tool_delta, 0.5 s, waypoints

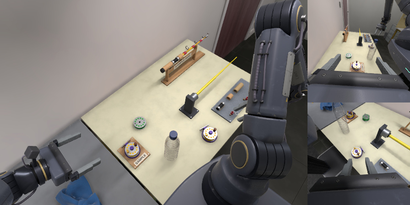R 336 725 439, -68 74 -6, -9 -1 100, 40. L -227 606 246, 70 35 62, 67 -2 -74, 110. Base. Camera 882, -2 82 57, 100 2 0

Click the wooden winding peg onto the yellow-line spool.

done
